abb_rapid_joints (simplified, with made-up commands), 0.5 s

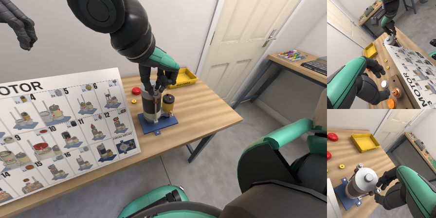R joints 150 29 -115 122 109 -102 142, 377 -121 221, 0 1 -100, 42 -91 -1, 15, tips 15 32 124, 24 62 126, 6 62 126, -10 40 66, -21 39 59. L joints 103 43 -57 79 116 -101 -41, 495 163 327, 1 1 -100, -1 100 1, 36, tips 15 -21 124, 24 -73 125, 6 -72 125, -10 -40 66, -22 -39 59. Torso joints 233. Base. Camera 136 -32 422, 60 -30 -74, -39 -92 5
T_ROB_R: MoveAbsJ [149.7,29.3,-114.7,122.3,108.8,-102.2,142.5], v10, fine, tool0;
T_ROB_R: g_MoveTo 15.5;
T_ROB_R: Set_thumb [15.5,31.9,124.1];
T_ROB_R: Set_index [24.0,62.5,125.6];
T_ROB_R: Set_middle [6.3,62.4,125.7];
T_ROB_R: Set_ring [-10.0,39.6,65.6];
T_ROB_R: Set_little [-21.2,38.9,59.4];
T_ROB_L: MoveAbsJ [103.4,42.8,-57.2,79.4,115.6,-100.5,-40.7], v10, fine, tool0;
T_ROB_L: g_MoveTo 36.4;
T_ROB_L: Set_thumb [15.2,-21.1,124.0];
T_ROB_L: Set_index [23.8,-72.6,125.1];
T_ROB_L: Set_middle [5.8,-72.3,125.3];
T_ROB_L: Set_ring [-9.9,-39.7,65.7];
T_ROB_L: Set_little [-21.7,-38.6,59.5];
Set_torso [232.8];
Set_base [0.0,0.0,0.0];

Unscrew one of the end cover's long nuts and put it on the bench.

T_ROB_R: MoveAbsJ [158.6,8.2,-139.2,100.9,148.6,-100.4,173.3], v200, fine, tool0;
T_ROB_R: g_MoveTo 15.3;
T_ROB_R: Set_thumb [15.5,31.8,124.2];
T_ROB_R: Set_index [24.0,62.4,125.6];
T_ROB_R: Set_middle [6.3,62.3,125.8];
T_ROB_R: Set_ring [-10.0,39.7,65.8];
T_ROB_R: Set_little [-21.0,39.5,58.7];
T_ROB_L: MoveAbsJ [103.2,43.0,-57.1,79.7,115.7,-100.4,-40.7], v10, fine, tool0;
T_ROB_L: g_MoveTo 36.8;
T_ROB_L: Set_thumb [15.2,-20.5,124.4];
T_ROB_L: Set_index [23.8,-72.1,125.2];
T_ROB_L: Set_middle [5.8,-72.5,125.4];
T_ROB_L: Set_ring [-10.0,-39.8,65.9];
T_ROB_L: Set_little [-21.3,-38.8,60.3];
Set_torso [233.7];
Set_base [-0.1,-0.1,0.0];
